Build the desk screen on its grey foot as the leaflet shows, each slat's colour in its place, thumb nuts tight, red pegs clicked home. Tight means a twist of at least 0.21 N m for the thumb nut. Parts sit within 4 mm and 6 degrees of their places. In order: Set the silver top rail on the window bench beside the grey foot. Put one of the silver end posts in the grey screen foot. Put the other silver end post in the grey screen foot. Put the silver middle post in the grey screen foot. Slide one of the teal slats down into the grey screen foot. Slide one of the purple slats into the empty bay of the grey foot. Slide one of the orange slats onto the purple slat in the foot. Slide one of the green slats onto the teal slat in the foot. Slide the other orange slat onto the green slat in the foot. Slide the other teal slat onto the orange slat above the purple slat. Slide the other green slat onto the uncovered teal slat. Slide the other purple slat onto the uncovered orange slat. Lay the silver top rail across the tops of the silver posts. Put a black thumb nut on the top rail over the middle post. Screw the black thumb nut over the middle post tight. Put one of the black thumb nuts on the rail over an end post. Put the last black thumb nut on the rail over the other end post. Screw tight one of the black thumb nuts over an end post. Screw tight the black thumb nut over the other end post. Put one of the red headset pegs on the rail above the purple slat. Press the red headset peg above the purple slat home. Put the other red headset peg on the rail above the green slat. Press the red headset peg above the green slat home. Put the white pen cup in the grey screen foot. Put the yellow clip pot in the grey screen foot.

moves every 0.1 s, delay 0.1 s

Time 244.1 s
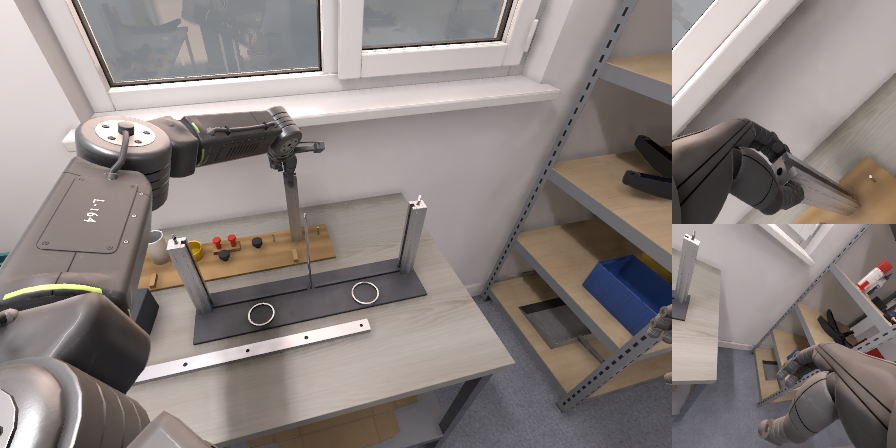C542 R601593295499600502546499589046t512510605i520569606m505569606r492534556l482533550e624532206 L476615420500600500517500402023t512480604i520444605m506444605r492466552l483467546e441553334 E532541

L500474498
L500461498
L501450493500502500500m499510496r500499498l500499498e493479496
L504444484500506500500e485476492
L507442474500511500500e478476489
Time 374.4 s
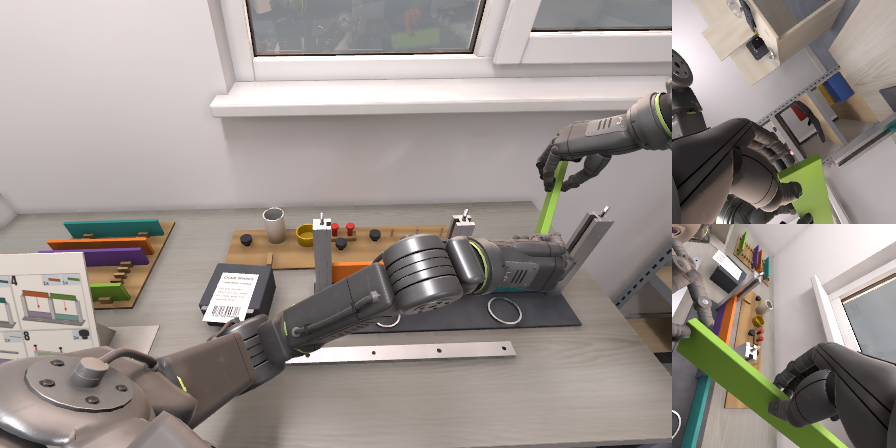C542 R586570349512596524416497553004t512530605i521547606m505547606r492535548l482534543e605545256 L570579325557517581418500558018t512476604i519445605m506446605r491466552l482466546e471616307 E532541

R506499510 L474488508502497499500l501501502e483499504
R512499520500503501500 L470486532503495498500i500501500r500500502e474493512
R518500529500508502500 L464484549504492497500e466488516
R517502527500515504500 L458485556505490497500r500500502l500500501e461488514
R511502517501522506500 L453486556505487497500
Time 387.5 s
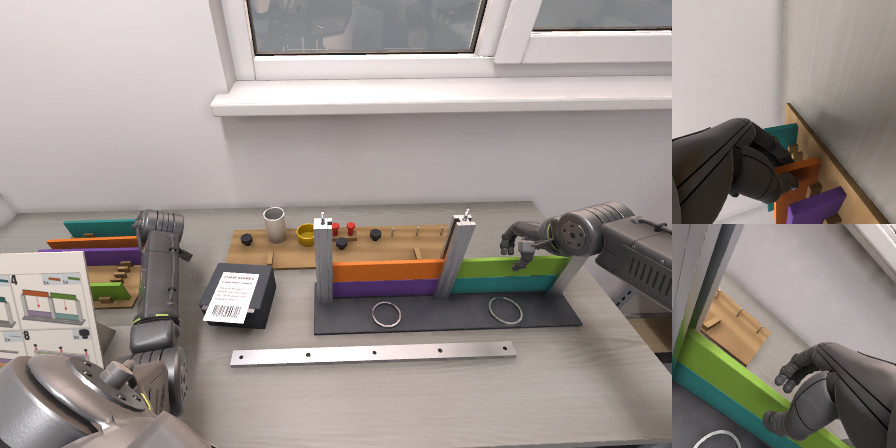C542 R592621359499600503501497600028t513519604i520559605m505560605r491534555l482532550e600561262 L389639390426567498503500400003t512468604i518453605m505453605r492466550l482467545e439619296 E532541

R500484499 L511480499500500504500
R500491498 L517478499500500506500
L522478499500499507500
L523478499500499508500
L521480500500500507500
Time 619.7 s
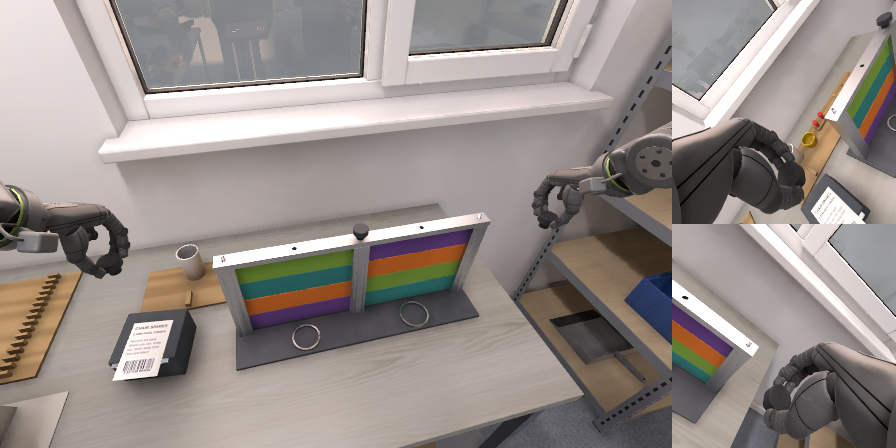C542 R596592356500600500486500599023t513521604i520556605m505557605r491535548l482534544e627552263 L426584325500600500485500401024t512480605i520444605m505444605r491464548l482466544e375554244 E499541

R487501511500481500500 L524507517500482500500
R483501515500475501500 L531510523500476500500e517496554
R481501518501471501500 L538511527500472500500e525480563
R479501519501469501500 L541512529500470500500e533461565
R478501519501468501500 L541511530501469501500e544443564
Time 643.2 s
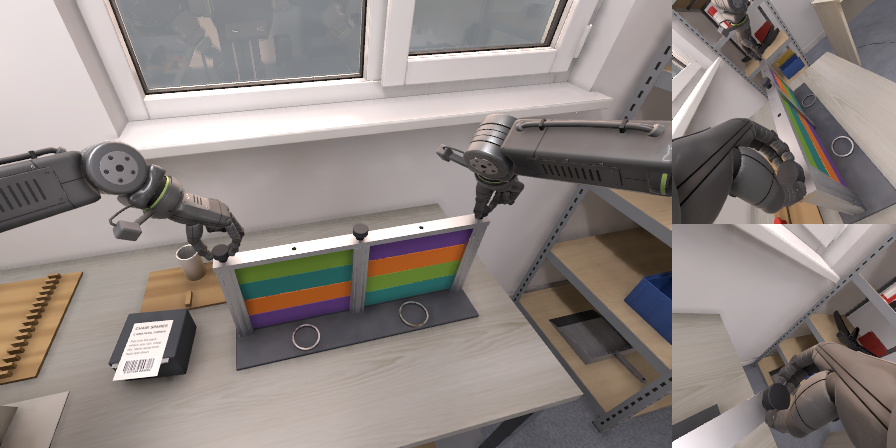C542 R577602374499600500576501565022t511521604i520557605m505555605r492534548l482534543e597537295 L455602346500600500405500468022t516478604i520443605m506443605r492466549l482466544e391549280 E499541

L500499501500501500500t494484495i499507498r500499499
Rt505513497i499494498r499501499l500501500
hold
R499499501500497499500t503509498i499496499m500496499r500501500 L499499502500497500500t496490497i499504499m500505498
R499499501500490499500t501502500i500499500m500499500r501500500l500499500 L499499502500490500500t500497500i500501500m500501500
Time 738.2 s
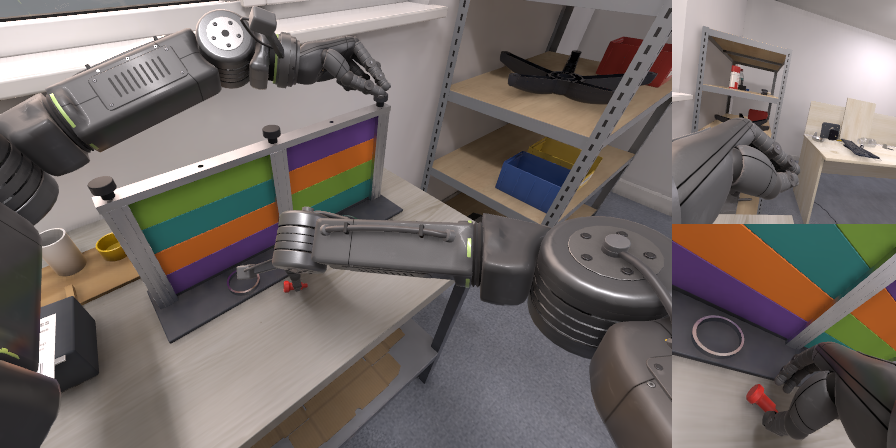C542 R486617344500600499481501598029t513518605i520560606m505560606r492534556l482533550e559557291 L519540362578549461443532425000t513466604i520459605m506459605r492465551l482467546e417546315 E520541

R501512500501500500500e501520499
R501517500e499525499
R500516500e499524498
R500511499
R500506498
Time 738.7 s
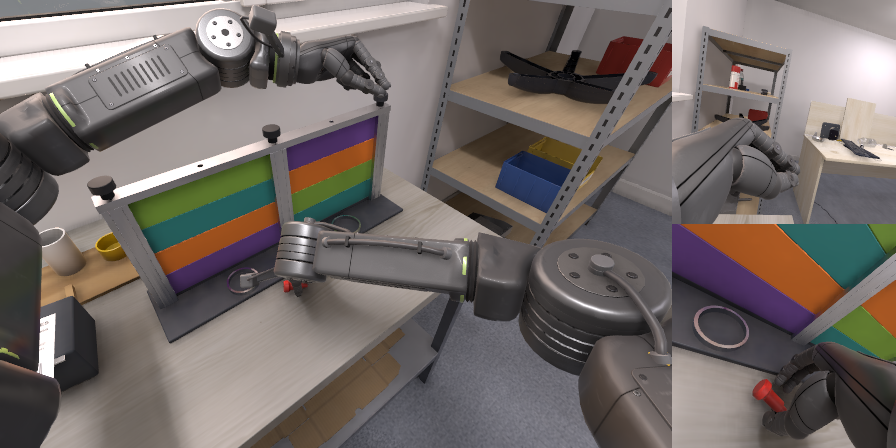C542 R486622344500600500481500598029t513518605i520560606m505560606r492534556l482533550e560563290 L519540362578549461443532425000t513466604i520459605m506459605r492465551l482467546e417546315 E520541

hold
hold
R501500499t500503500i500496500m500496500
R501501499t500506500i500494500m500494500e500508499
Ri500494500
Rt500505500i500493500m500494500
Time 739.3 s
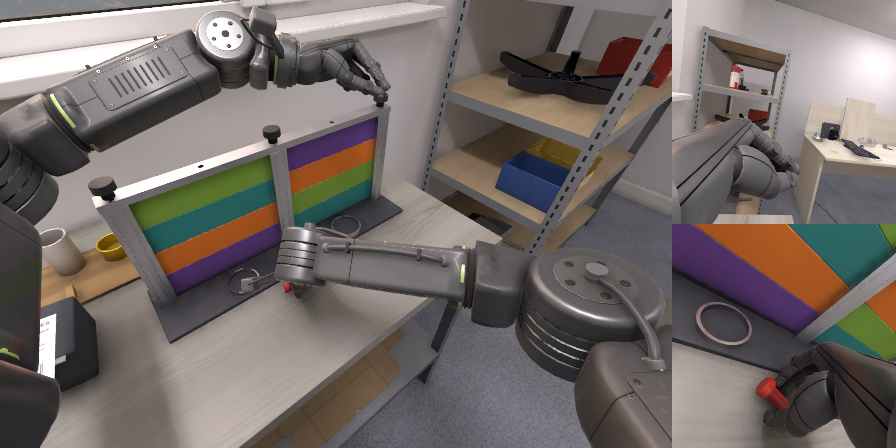C542 R486623344500600500481500598022t513521605i520557606m505556606r492534556l482533550e560566290 L519540362578549461443532425000t513466604i520459605m506459605r492465551l482467546e417546315 E520541

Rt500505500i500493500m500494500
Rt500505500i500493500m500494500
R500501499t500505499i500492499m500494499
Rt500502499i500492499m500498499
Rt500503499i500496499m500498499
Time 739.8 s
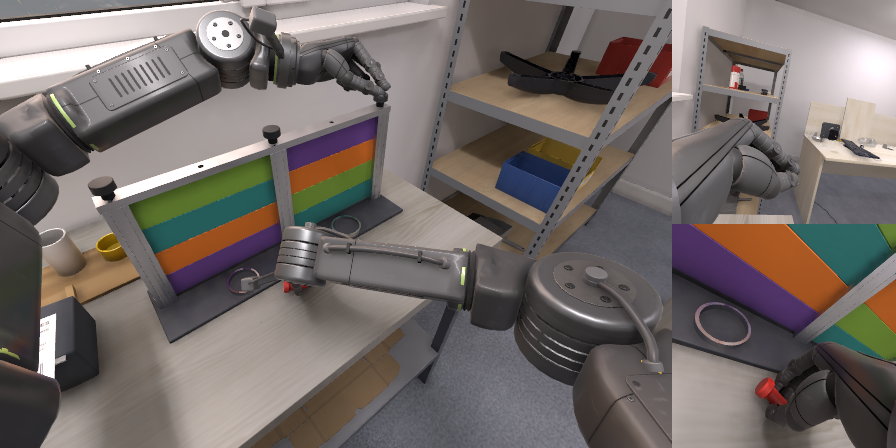C542 R486623344500600500481500598011t513526605i520549606m505549606r492534556l482533550e560567290 L519540362578549461443532425000t513466604i520459605m506459605r492465551l482467546e417546315 E520541

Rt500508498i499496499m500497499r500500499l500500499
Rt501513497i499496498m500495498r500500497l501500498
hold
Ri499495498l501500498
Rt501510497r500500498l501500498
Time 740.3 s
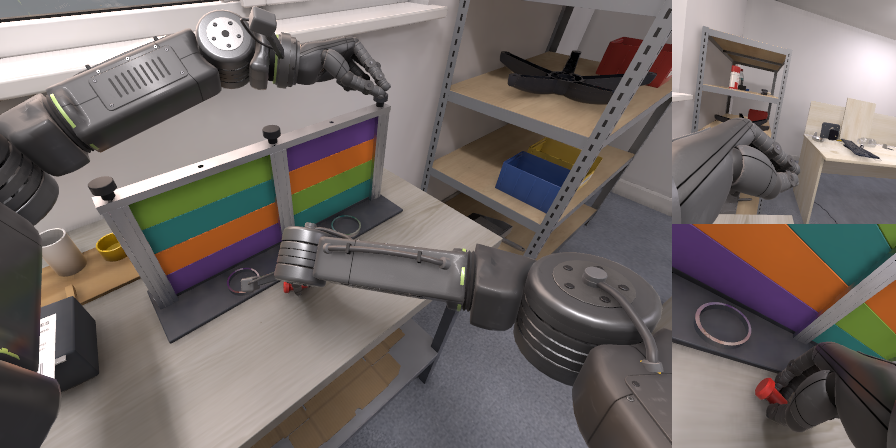C542 R486623344500600501481499598009t513527605i521548606m506549606r492534554l482533549e560567290 L519540362578549461443532425000t513466604i520459605m506459605r492465551l482467546e417546315 E520541

Rr500500498
hold
R500499498t502510497r500500498l500500498 L500499498502500502500t500498499i500500499m500500499
R500495498e499503500 L500498496506500504500t500505500i501492501m500492500r500500502l500500501
R500491498e502503499 L500497493511500508500t500514500i501485501m501483500r500502503l500501503
R501488499r500500498l500500498e502505499 L500496489517500512500t500516500i500482500m501482500
R501484499e501500500 L499495486522500515500t500513500m499487500r500501502
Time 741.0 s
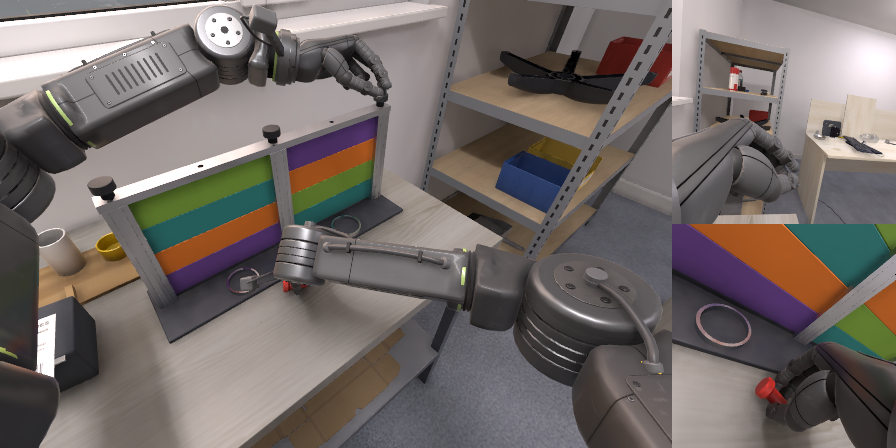C542 R486622344500600500481500598009t513527605i521548606m506549606r492533550l482533545e560567290 L519540361576554464441534426005t513470604i521453606m506452605r492466552l482467547e416545315 E520541

R502478499 L499495485525501517500i499492499l500500501
R507469502500498505500 L498495485526501518500r500499501l500500501
R516460506501495513500r500501499l500501499e532487498 L499496485526500519500
R526453511501491521500e550489493 L499495485526500519500r500499501
R533449514501488527500 L500496484526500519500
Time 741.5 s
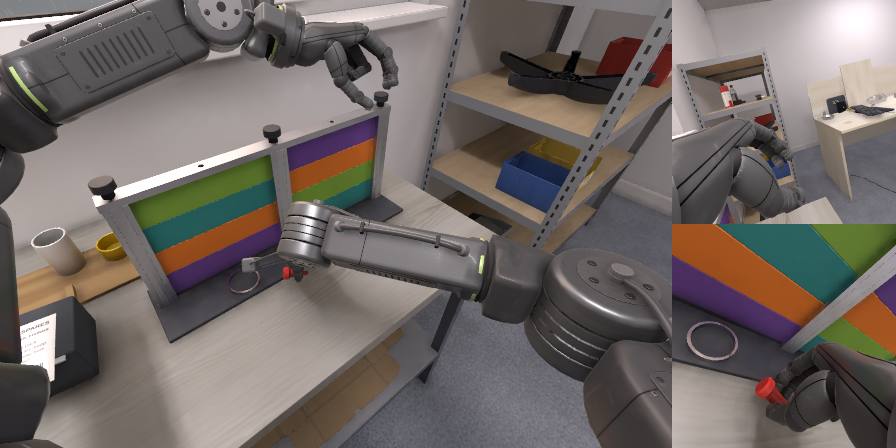C542 R488612345495600500479499598009t513527605i521548606m506549606r492534549l482533544e565565290 L518539357560579487432542440031t513482604i520439605m505439605r492467555l482468550e415537312 E520541

R537447516501487530500 L500496484526501518500
R538447517501487531500r499501499l500501500 L500497484526501518500
R538447517501487532500 L499497484526501518500e501480492
R538447518501487532500 L499497484526500518500
R538447518501487532500 L499498484525500518500
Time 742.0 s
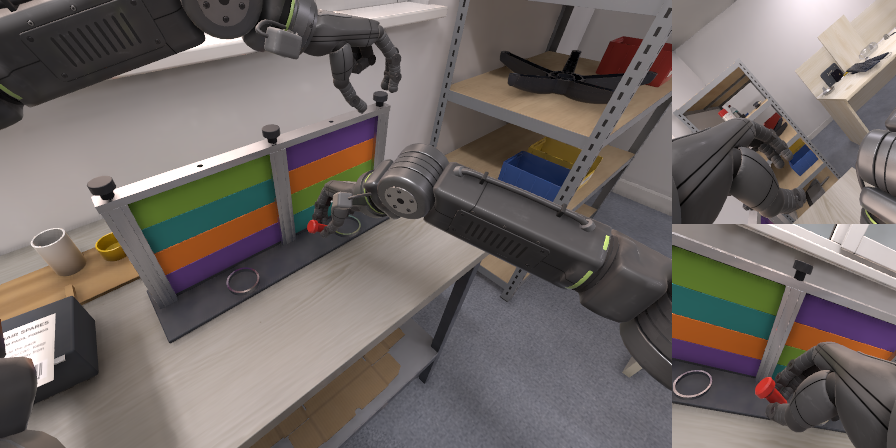C542 R500590351456590497465486592009t513527605i521548606m506549606r491535547l482535543e586565284 L516538352538591519420542457031t513483604i520439605m505439605r492466555l482468550e414529308 E520541

R537447518502487532500 L499498485524500517500
R536450517501488531500 L499499488520500515500
R533454516501488530500 L500499490516500512500
R527462513501490526500 L500499493510500508500
R520471510501492520500
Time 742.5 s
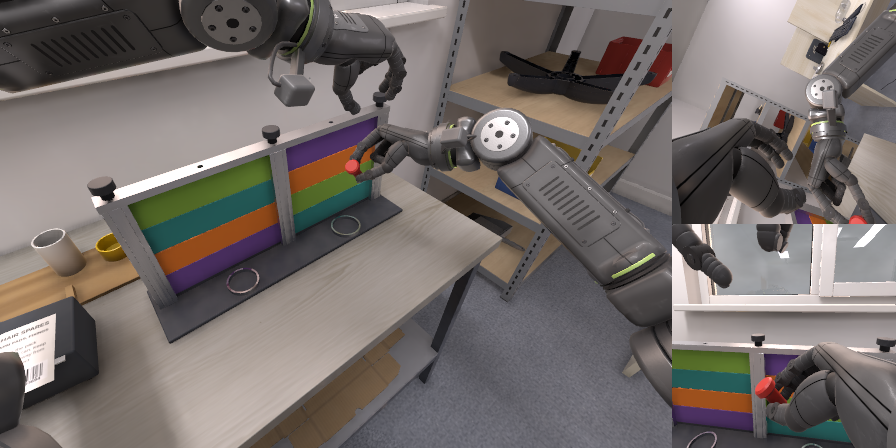C542 R514568359423563487459467585009t513527605i521548606m506549606r491535547l482535543e588573281 L515538348517586548412535469031t513483604i520439605m505439605r492466555l482468550e414523306 E520541

R513481505501495513500
R506490502500497507500
hold
hold
hold
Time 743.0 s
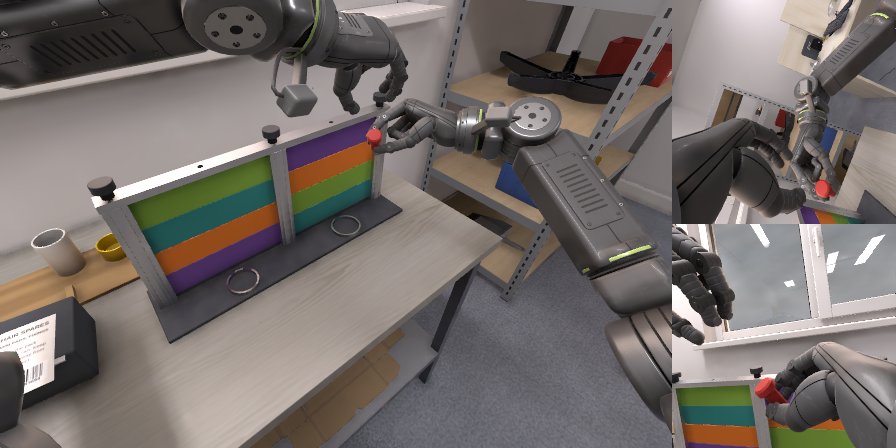C542 R520560362414547481459459582009t513527605i521548606m506549606r491535547l482535543e584573283 L515538347514584552410533471031t513483604i520439605m505439605r492466555l482468550e415522305 E520541

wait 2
L502505501
L503510505
L504515508
L504517510
L504518510
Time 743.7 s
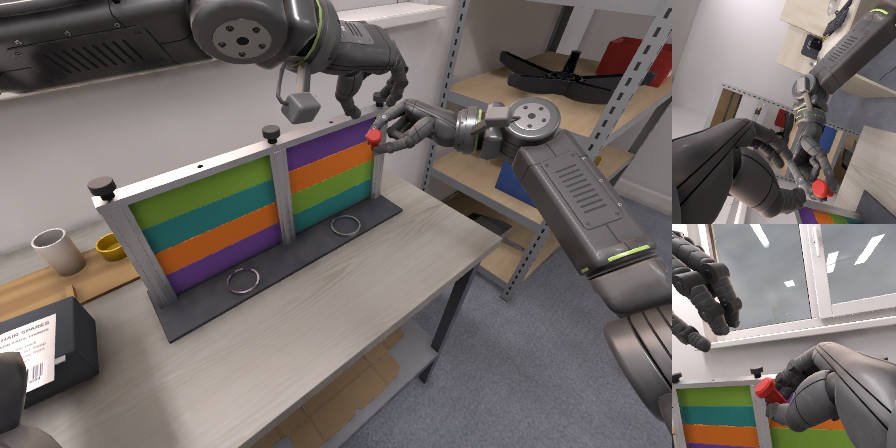C542 R520560362414547481459459582009t513527605i521548606m506549606r491535547l482535543e584573283 L516541349514584552410533471031t513483604i520439605m505439605r492466555l482468550e415523306 E520541

L505517509501500501500
L504516508e505503505
L504514507e505502504
L503509504
hold
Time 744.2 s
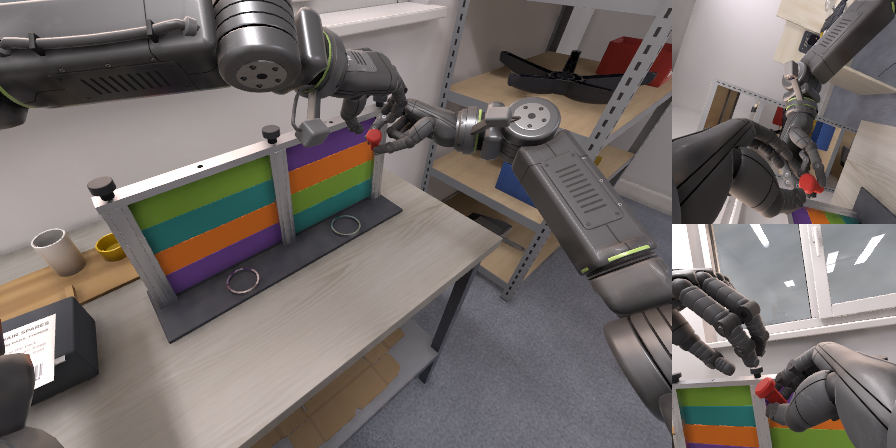C542 R520560362414547481459459582009t513527605i521548606m506549606r491535547l482535543e583573283 L517548353514584553410533471031t513483604i520439605m505439605r492466555l482468550e417525309 E520541

hold
L500500499
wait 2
L501503501
L502506503499500500500
L502509505
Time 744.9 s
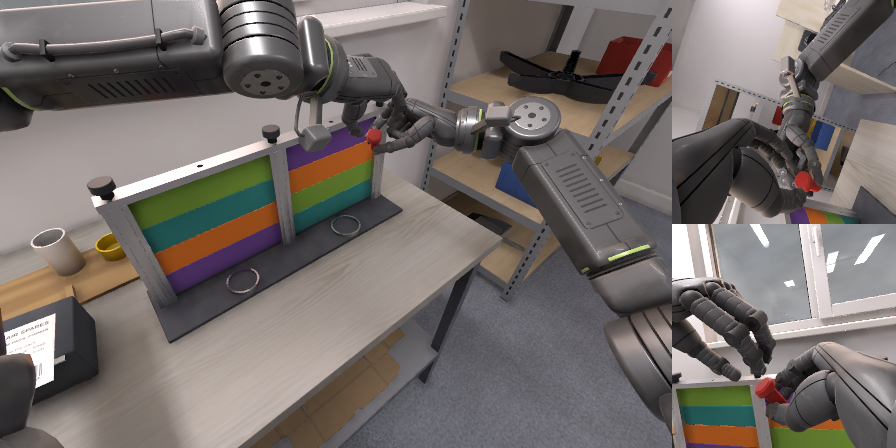C542 R520559362414547481459459582009t513527605i521548606m506549606r491535547l482535543e584573283 L517549354514584553410533471031t513483604i520439605m505439605r492466555l482468550e417525309 E520541

L502510506
L502510506
L502509505499500500500
L501506503
hold
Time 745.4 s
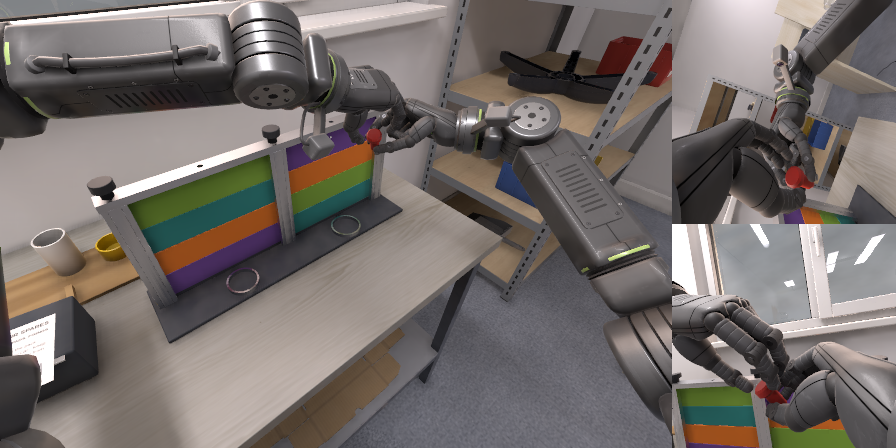C542 R520559362414547481459459582009t513527605i521548606m506549606r491535547l482535543e584573283 L518554357514585552410532471031t513483604i520439605m505439605r492466555l482468550e418527310 E520541

hold
hold
L501499499t500498500i500502500m500502500
L501500499t500496500i500504500m500504500
Lt500496500
Lt500496500i500504500m500504500
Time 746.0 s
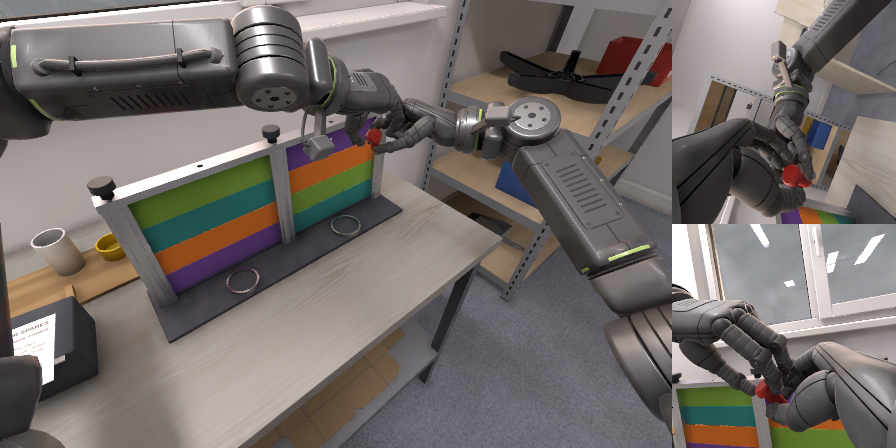C542 R520559362414547481459459582009t513527605i521548606m506549606r491535547l482535543e584573283 L518554358514585551410532471028t513481604i520440605m505441605r492466555l482468550e418528311 E520541

Lt500497500i500504500m500504500
Lt500497500i500504500m500504500
Lt500497500i500504500m500504500
Lt500497500i500504500m500504500
Lt499501500i500504500m501500500
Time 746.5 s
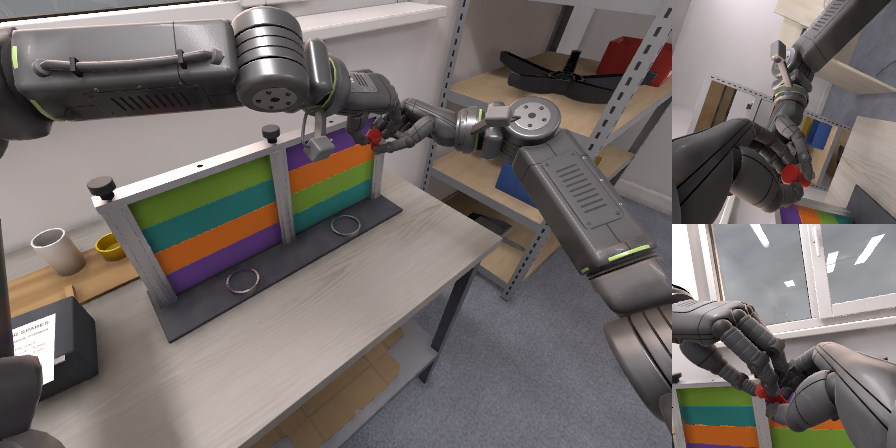C542 R520559362414547481459459582009t513527605i521548606m506549606r491535547l482535543e584573283 L518555358514585551410532471018t513477604i520446605m505446605r492466555l482468550e418528311 E520541

Lt500497499i500501499m500501499
Lt500491498i499502499m500503499r500500498l501499498
Lt501490498m500503499
Li499503499m500504499r500500497
Li499505499l500500498
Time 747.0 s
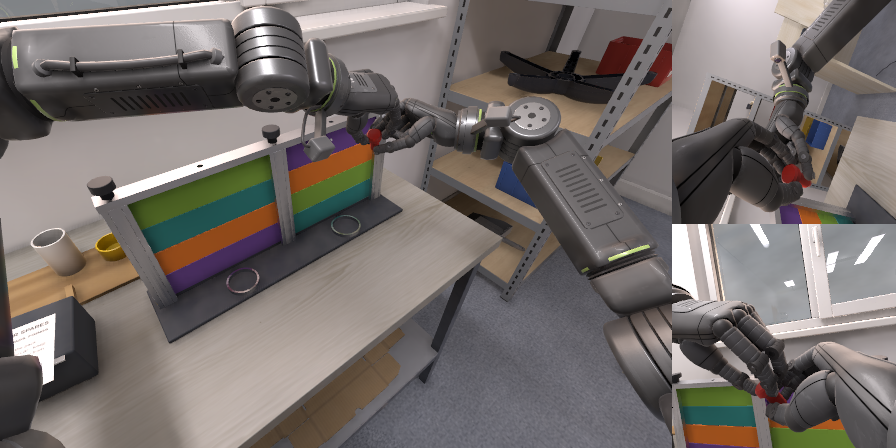C542 R520559362414547481459459582009t513527605i521548606m506549606r491535547l482535543e584573283 L518555358514585551410532471016t513476604i520447605m505447605r492466554l482467549e418528311 E520541

Lm500505498r499500498l500500498
Lr499500498
Li500504499r500500498l500500498
hold
Rt501505499i499497499m500497499 Lm500504499r500500498l500500498
Rt500501500i500501500m500499500
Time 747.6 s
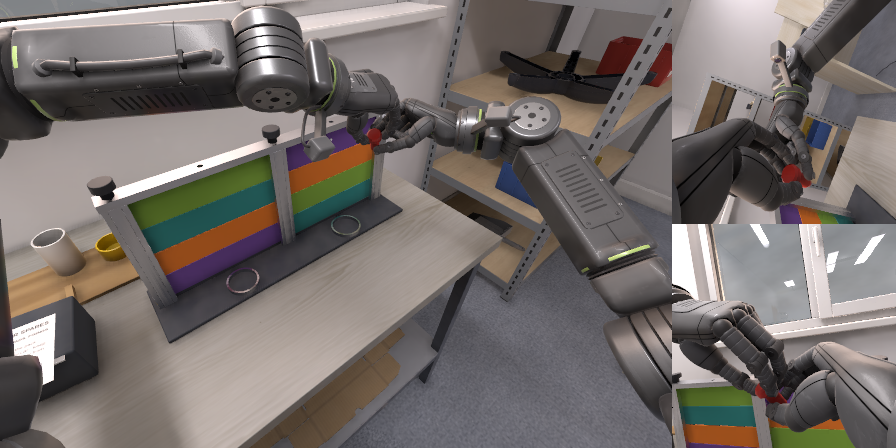C542 R520559362414547481459459582009t513527605i521548606m506549606r491535547l482535543e584573283 L518555358514585551410532471016t513476604i520447605m505447605r492466550l482467545e418528311 E520541

R500499498t500499500m500501500
Rt500499500i500502500m500502500 Lr500499498l500499499
Rt500498500i500502500m500503500
Rt500497500i500503500m500503500
R503498499t500495500i500507500m500506500r500499503l500500501
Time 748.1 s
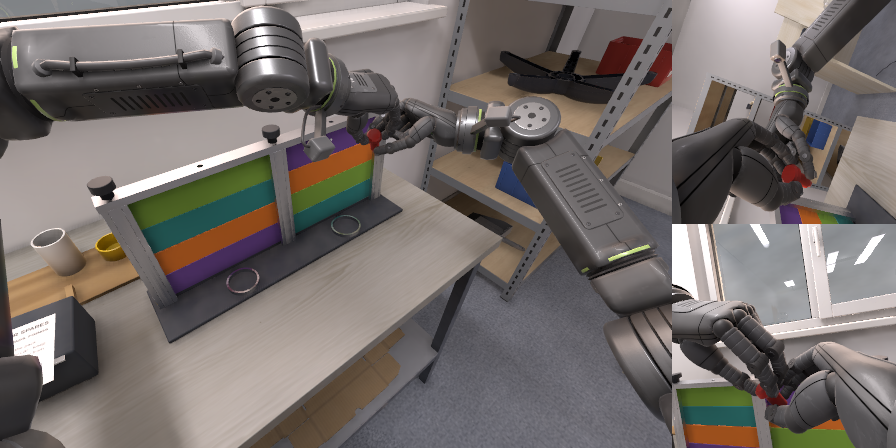C542 R519559361414547481459459582014t513524605i521551606m506551606r491535547l482535543e584573283 L518555358514585551410532471016t513476604i520447605m506447605r492465548l482466544e418528311 E520541

R507495500t500497500l500498504
R514492501t500500499i499504500r501498504l500499503
R520488503r500500505
R525486504r500500504l501499503
R529483505i500499499
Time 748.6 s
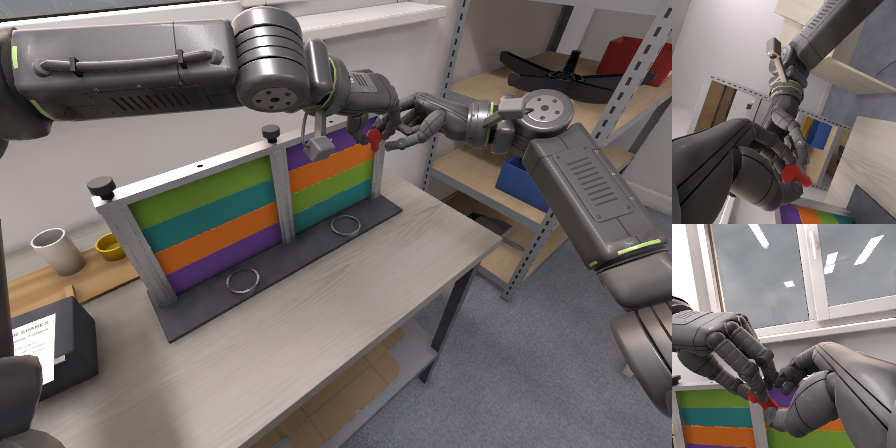C542 R524557362414547481459459582022t513522604i520557606m506557606r492533553l482534546e584572283 L518555358514585551410532471016t513476604i520447605m506447605r492465548l482466543e418528311 E520541

R529483505r500500502
R525485504l500500502
R518490502
hold
hold
